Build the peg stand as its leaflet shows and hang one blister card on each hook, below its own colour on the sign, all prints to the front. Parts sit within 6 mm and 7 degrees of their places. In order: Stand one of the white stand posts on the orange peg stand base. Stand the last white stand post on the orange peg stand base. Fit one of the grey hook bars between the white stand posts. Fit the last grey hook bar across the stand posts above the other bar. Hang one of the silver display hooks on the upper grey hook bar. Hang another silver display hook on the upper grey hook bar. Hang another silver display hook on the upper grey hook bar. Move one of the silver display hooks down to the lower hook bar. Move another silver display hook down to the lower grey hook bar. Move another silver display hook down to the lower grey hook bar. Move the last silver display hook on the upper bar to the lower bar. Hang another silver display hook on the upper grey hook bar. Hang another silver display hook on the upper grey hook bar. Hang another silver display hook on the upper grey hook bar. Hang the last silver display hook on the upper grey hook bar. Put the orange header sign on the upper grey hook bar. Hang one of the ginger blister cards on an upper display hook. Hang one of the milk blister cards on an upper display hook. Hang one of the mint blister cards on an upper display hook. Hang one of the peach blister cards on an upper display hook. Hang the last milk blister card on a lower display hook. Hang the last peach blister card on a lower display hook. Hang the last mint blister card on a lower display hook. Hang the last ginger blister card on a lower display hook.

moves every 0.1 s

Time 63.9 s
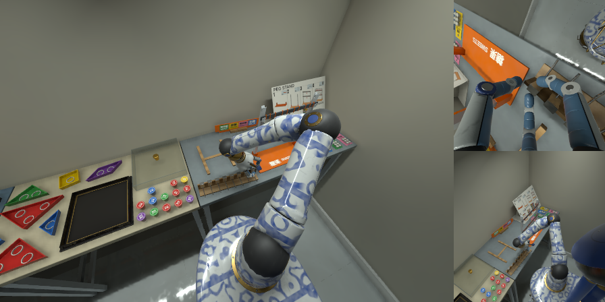C548 R531673376553583518421556475028t500478647i519511647m481511646e557571336 E478548

Rt500505500
Rt500505500i496498500m504498500
Rt500505500i496498500m504498500
Ri496498500m504498500
Rt500502499i498499499m502499499
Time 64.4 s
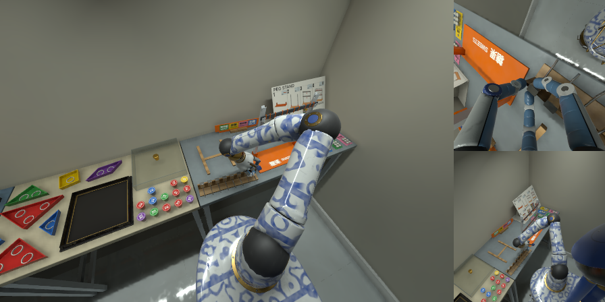C548 R531673376553583518421556475015t500486647i514508647m486508647e557571336 E478548

Rt500505498i494496497m506497497
Rt500506497i492495496m508496496
hold
Rm507497497
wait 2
R500490500e502496496
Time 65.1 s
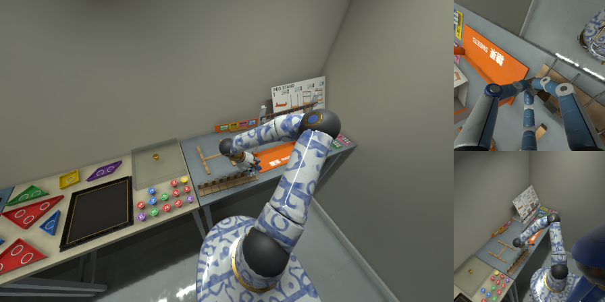C548 R532673376553583518421556475010t500489645i513506646m488506645e557571336 E478548

R500481500e502490491
R500479499e501488489
R500481500499500500500e500489491
R500488500e500493494
Ri492498496
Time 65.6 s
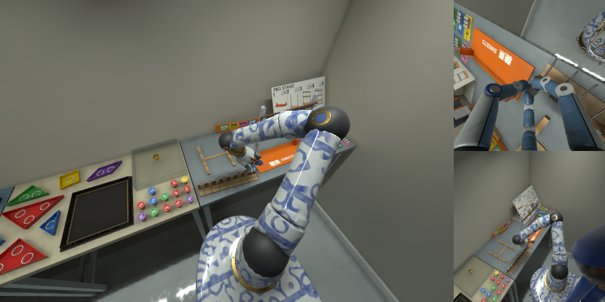C548 R531664376552583518421555475010t500489645i513506646m488506645e558566332 E478548

hold
hold
R502484505500499500500
R504468509499498500500
R502456503498498500500i493497497e502480477
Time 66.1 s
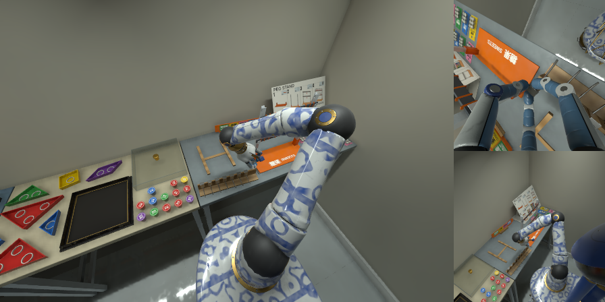C548 R532657378552584518421555473009t500489645i512506645m487506646e558562328 E478548

R498451497498498500500m508498497e501478473
R496448492499498500500e498476471
R496448491499498500500e497478471
R503450501e499484476
R511452514e500491484
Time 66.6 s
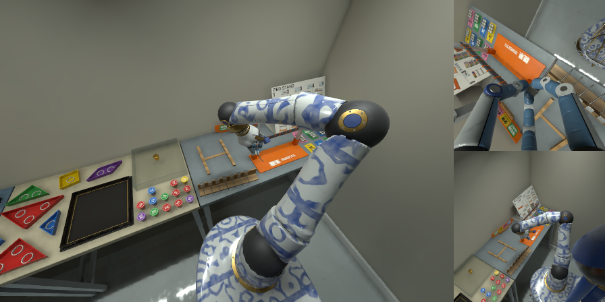C548 R532630376550584518421554469009t500489645i513506646m488506646e557551313 E478548

R518456525500500499500e501496492
R521459530501499499500t500502499e502500499
R524462533
R525465535502500500500
R523468534
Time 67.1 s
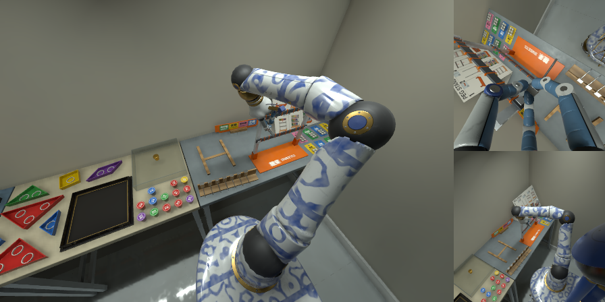C548 R542611390550585519421553469009t500489645i513506646m488506646e558552313 E478548

R521472530502499499500i492498496
R516479524m507498496
R513485519m504494497
R507494512i490499496m504496497
R502498504m506497497
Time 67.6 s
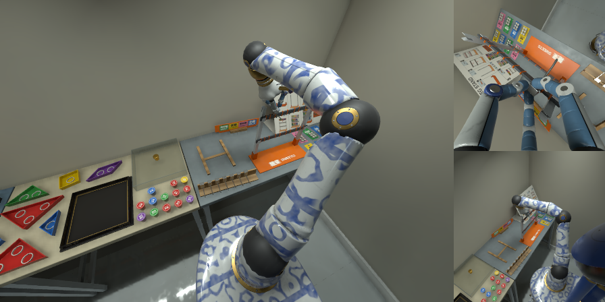C548 R551599402550584520421554469009t500490645i513506646m488506645e556553317 E478548

hold
Rm508498496
hold
Ri492497496
hold
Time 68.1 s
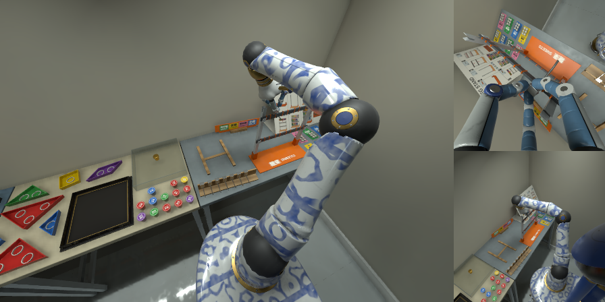C548 R551599403550584521422554469009t500490645i512506646m488506645e556553318 E478548

hold
hold
R499508504501498498500m508499497
R498516508501496497500e503507507
R498519506500497497500
